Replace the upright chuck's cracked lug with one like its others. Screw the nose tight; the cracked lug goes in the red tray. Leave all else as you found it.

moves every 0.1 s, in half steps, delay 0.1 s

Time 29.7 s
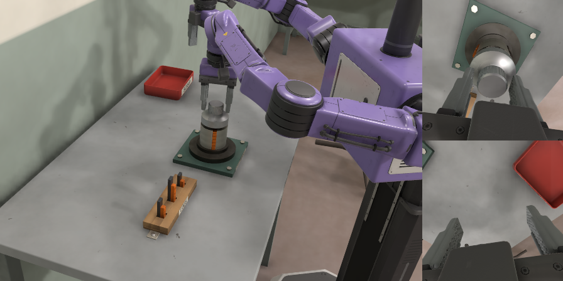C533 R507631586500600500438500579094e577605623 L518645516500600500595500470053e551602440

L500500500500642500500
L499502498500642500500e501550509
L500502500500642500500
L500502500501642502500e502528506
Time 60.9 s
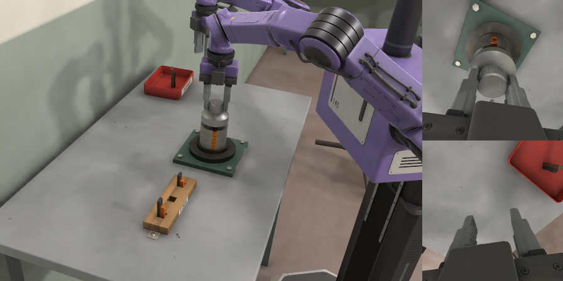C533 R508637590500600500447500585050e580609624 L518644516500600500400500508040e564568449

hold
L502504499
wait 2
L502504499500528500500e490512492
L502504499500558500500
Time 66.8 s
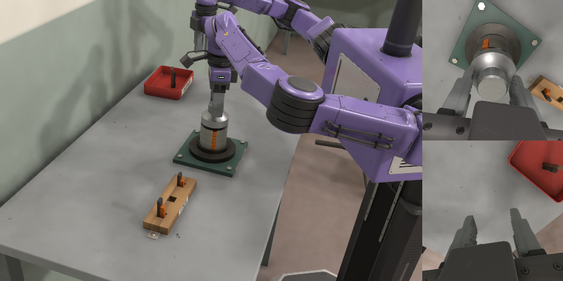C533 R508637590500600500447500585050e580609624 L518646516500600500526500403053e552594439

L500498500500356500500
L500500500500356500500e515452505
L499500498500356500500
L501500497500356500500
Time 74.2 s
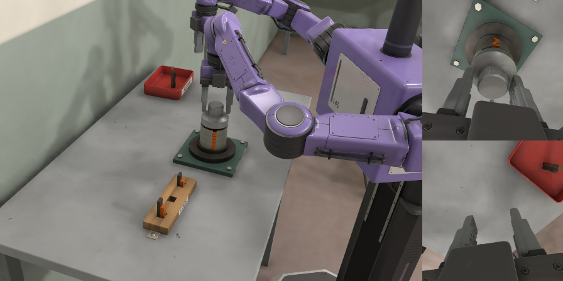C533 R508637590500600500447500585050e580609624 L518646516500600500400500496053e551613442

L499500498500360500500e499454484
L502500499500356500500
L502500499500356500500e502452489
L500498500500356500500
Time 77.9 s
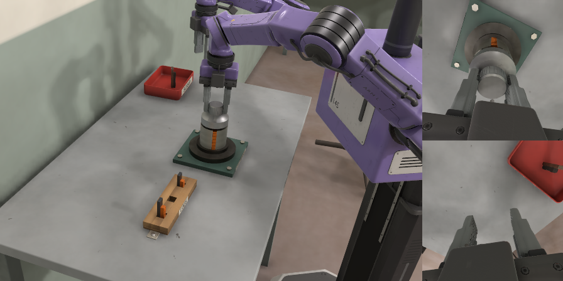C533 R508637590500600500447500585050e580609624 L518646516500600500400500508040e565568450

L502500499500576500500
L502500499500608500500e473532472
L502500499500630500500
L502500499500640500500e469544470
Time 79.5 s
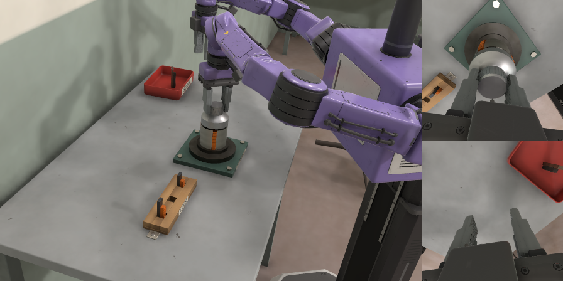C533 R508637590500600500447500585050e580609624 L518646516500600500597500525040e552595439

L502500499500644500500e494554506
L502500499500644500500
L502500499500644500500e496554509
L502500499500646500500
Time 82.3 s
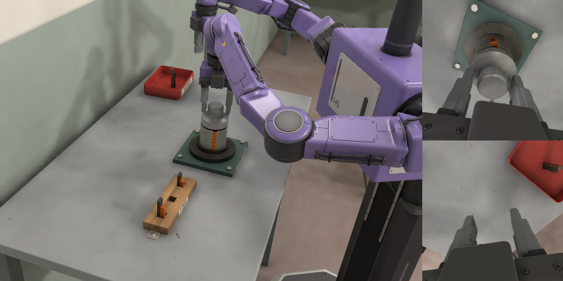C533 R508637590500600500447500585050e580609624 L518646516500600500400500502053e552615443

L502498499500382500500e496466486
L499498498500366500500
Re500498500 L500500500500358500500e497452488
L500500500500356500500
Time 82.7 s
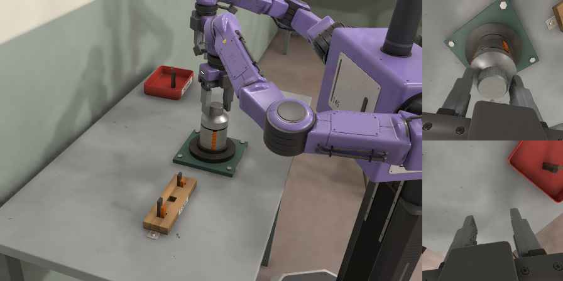C533 R508637590500600500447500585050e580609624 L518646516500600500417500444053e551611441

L500500500500356500500e500450493
L500498500500356500500
L499498498500356500500e504452495
L502498499502356499500
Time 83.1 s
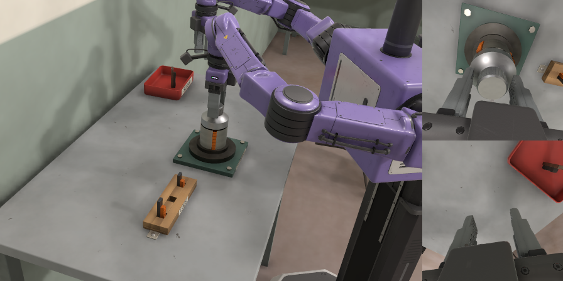C533 R508637590500600500447500585050e580609624 L518646516500600500495500400053e551600439

L502500499502356499500e506452498
L500500500500356500500
L500500500499356498500e512452504
L500498500499358498500
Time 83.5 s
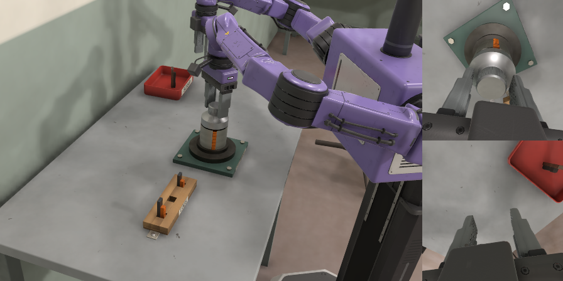C533 R508637590500600500447500585050e580609624 L518646516500600500570500428053e553591439

L500498500502358499500e513454509
L500498500500356500500
L502500499500356500500e518452510
L502500499500356500500
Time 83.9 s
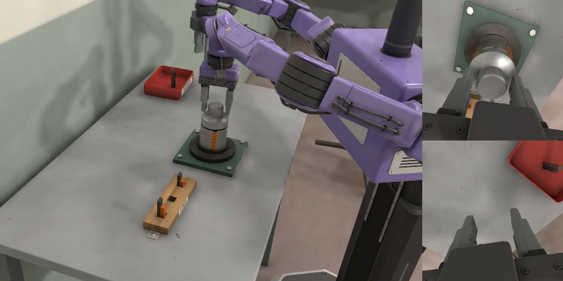C533 R508637590500600500447500585050e580609624 L518646516500600500600500492053e554585440

L499500498500356500500e521454515
L499498498500356500500
L500498500500356500500e524458523
L500498500500356500500
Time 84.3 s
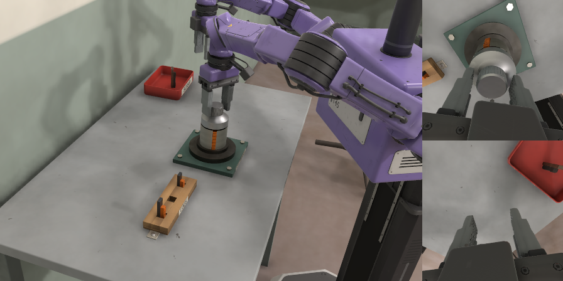C533 R508637590500600500447500585050e580609624 L518646516500600500566500575053e559575444

L500500500502358499500
L500500500502358499500e529464527
L499500498500356500500e519476519
L502500499500356500500e511488510
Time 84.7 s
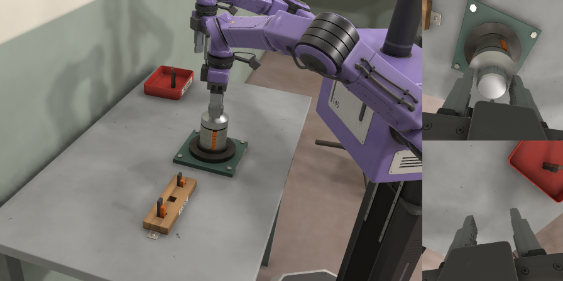C533 R508637590500600500447500585050e580609624 L518646516500600500501500600053e563570448

L499498498500356500500e502496503
L502500499500356500500e500500500
L500498500500358500500e499502498
L500500500500368500500e501500502
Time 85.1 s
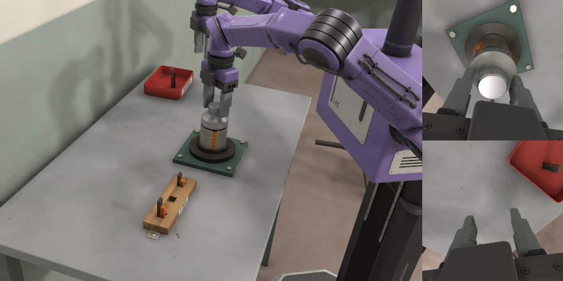C533 R508637590500600500447500585050e580609624 L518646516500600500427500569053e564569449

L500500500502384499500e504496502
L500500500500422500500
L502500499500458500500
hold
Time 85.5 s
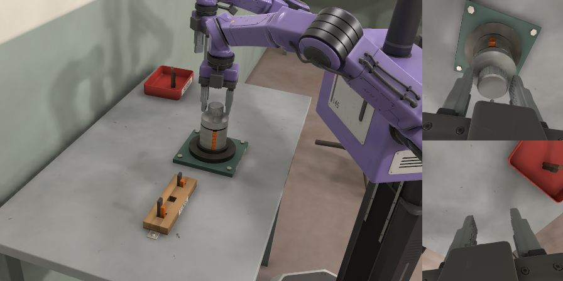C533 R508637590500600500447500585050e580609624 L518646516500600500401500513053e565568450

L500500500500496500460
L500500500500500500460
L500500500500502500460
L502500499500502500490
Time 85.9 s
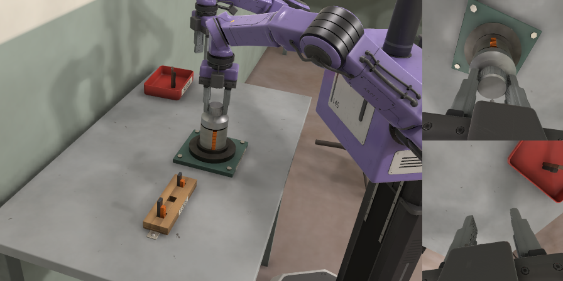C533 R508637590500600500447500585050e580609624 L518646516500600500401500511040e565568450

L502500499500506500490
L502500499500526500490
L502500499500556500500e484518482
L502500499500590500500
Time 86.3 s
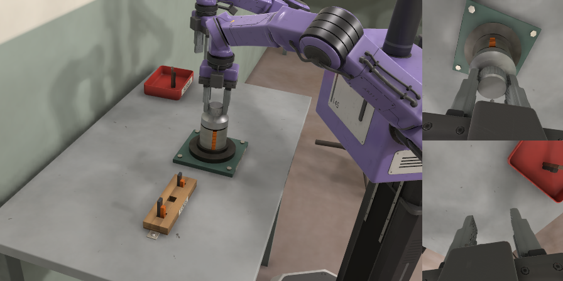C533 R508637590500600500447500585050e580609624 L518646516500600500402500519040e565568450

L502500499500616500500
L502500499500632500500e470540472
L502500499500638500500
L502500499500640500500e470550472
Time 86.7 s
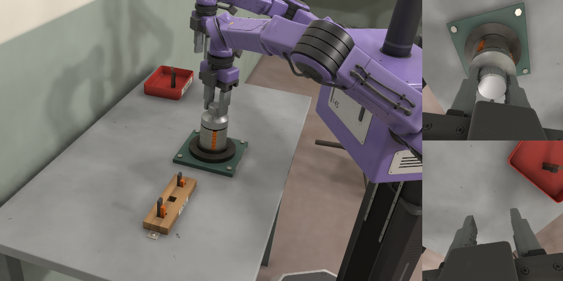C533 R508637590500600500447500585050e580609624 L518646516500600500433500574040e561573446

L502500499500640500500
L502500499500640500500e474552478
L502500499500640500500
L502500499500640500500e479552485
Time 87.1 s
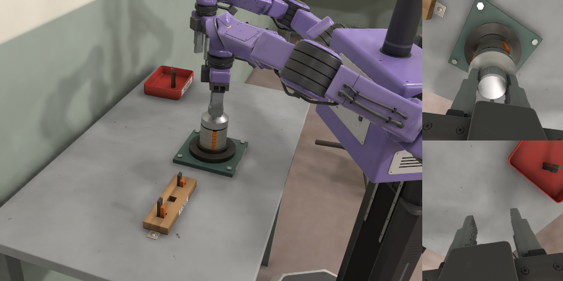C533 R508637590500600500447500585050e580609624 L518646516500600500506500600040e556580442

L502500499500640500500
L502500499500640500500e483554492
L502500499500640500500
L502500499500640500500e488554496
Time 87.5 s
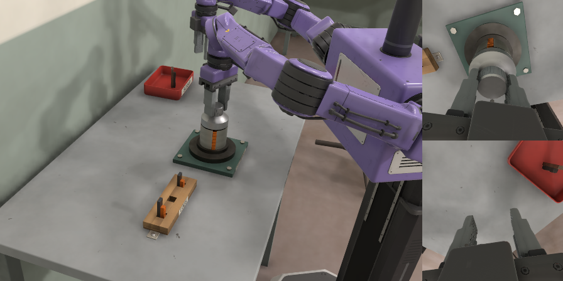C533 R508637590500600500447500585050e580609624 L518646516500600500576500565040e553588440

L502500499500640500500
L502500499500640500500e491552501
L502500499500640500500
L502500499500638500500e496554500
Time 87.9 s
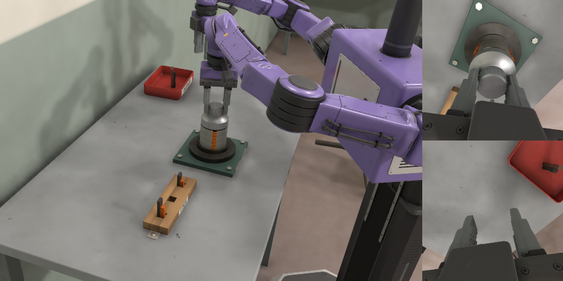C533 R508637590500600500447500585050e580609624 L518646516500600500600500491040e552597439

L502500499500638500500
L502500499500640500500e496556509
L502500499500640500500
L502500499500640500500e502550511
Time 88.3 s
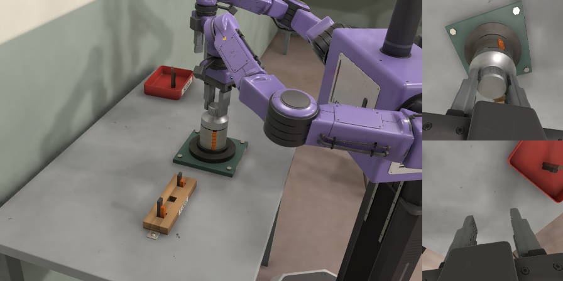C533 R508637590500600500447500585050e580609624 L518646516500600500555500416040e551607440

L502500499500640500500
L502500499500640500500e503528505
L502500499500640500500e503514501
L502500499500640500500e502506499
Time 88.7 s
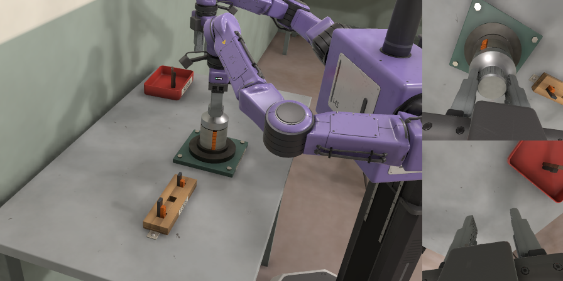C533 R508637590500600500447500585050e580609624 L518646516500600500488500401040e551612442

L502500499500638500500e500502500
L502500499500628500500e501502497
L502500499500616500500e501500494
L502500499502598499500e500496496
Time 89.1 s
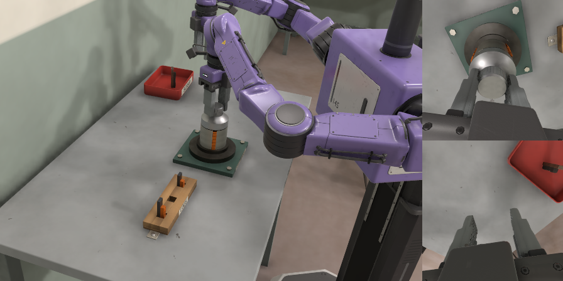C533 R508637590500600500447500585050e580609624 L518647516500600500423500437040e551613442

L502500499502582499500
L502500499502572499500
L502500499502568499500
L502500499502568499500e504528507
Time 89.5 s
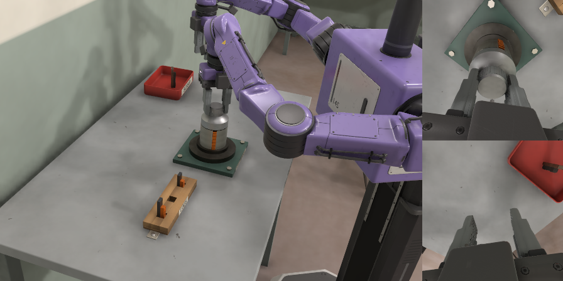C533 R508637590500600500447500585050e580609624 L518647516500600500401500484040e551613442

L502500499502566499500
L502500499502548499500
L502500499500528500500
hold
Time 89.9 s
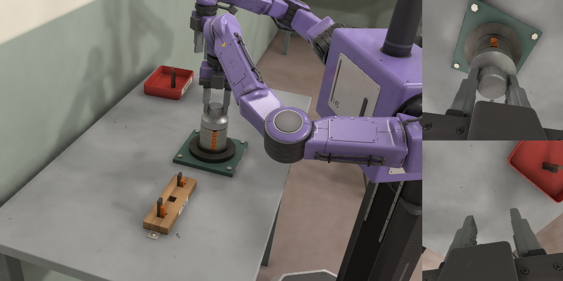C533 R508637590500600500447500585050e580609624 L518647516500600500401500511041e552616443

hold
hold
hold
L502500499500504500520
hold
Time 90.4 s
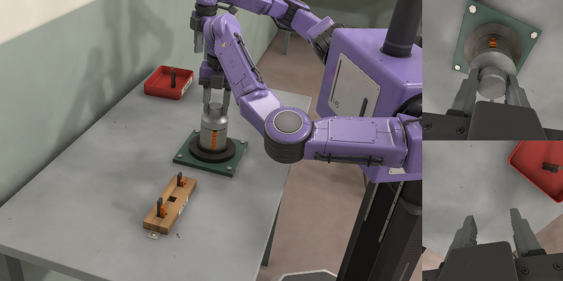C533 R508637590500600500447500585050e580609624 L518647516500600500401500513045e552617443

hold
hold
L500494500
L500470500
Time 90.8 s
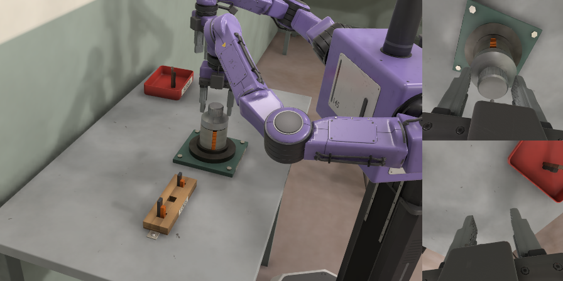C533 R508637590500600500447500585050e580609624 L518647516500600500401500515060e552617443

L502440499500498500504
L510416489500490500500
L521406477500480500510
L537408455500458500500e498418442
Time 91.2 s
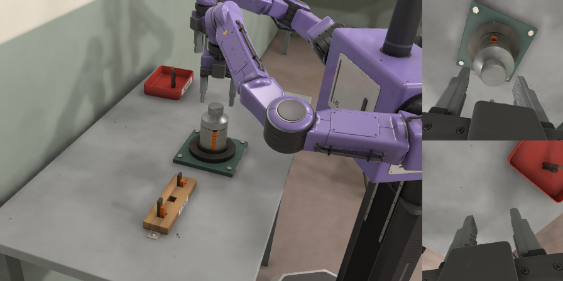C533 R508637590500600500447500585050e580609624 L519635515500600500401500510074e551607442

L553416438500442500506
L557430433500438500500
L550446442499446498500
L533466462501464497500
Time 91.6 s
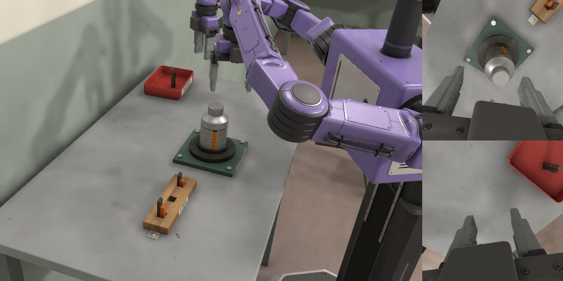C533 R508637590500600500447500585050e580609624 L528623505499600500402499479080e552594429

L517484482
hold
L502500499
hold
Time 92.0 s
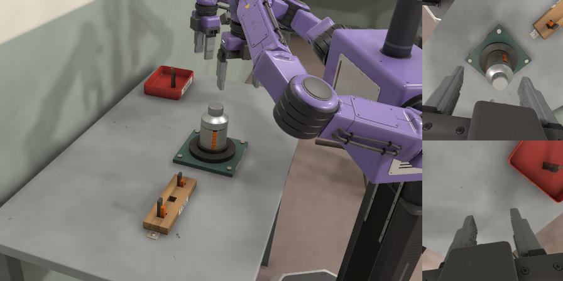C533 R508637590500600500447500585050e580609624 L530621503500600500404500471080e553591426

hold
hold
hold
hold
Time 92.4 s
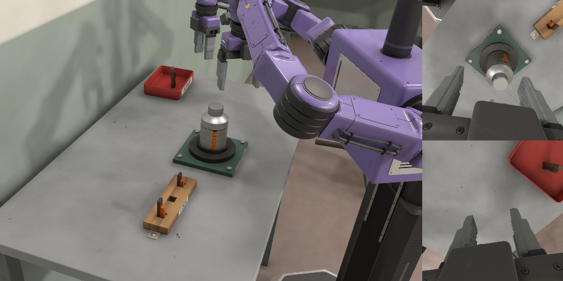C533 R508637590500600500447500585050e580609624 L530621503500600500404500471080e553591426

hold
hold
hold
hold
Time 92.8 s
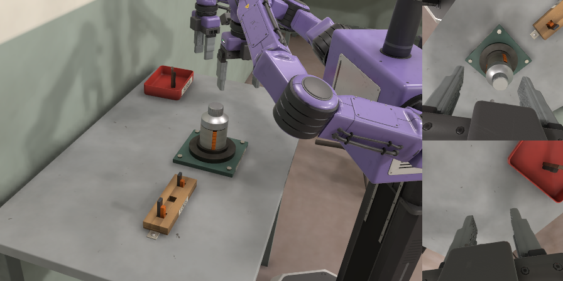C533 R508637590500600500447500585050e580609624 L530621503500600500404500471080e553591426

hold
hold
hold
hold
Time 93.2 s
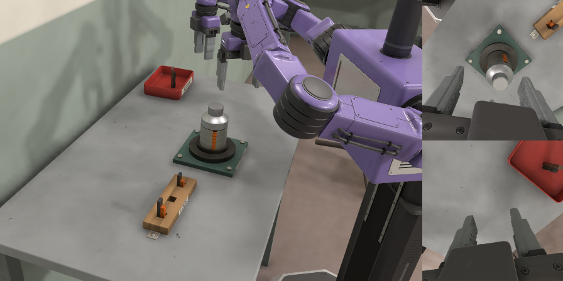C533 R508637590500600500447500585050e580609624 L530621503500600500404500471080e553591426

done
